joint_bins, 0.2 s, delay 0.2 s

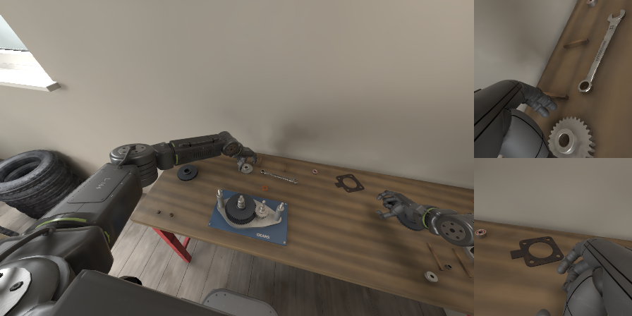R joints 69 81 -99 96 85 -14 43, 516 -390 895, 15 51 -85, 96 -29 0, 30, tips 13 10 91, 13 70 92, 5 37 62, -8 34 55, -18 33 50. L joints 69 28 -89 69 72 -38 6, 631 91 855, 0 0 -100, -78 62 0, 68, tips 12 1 104, 20 -79 105, 5 -79 105, -8 -34 55, -18 -32 50. Torso joints 756. Base. Camera 132 17 1427, 67 16 -72, 23 -97 0

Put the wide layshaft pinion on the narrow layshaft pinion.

117 123 137 107 158 129 102 96 128 128 128 128 128 128 128 128 128 128 128 128 128 128 128 128 128 128 128 128 128 128 215 128 128 128 128 128 128 128 128 128 128 128 128 128 128 128 128 128 128 128
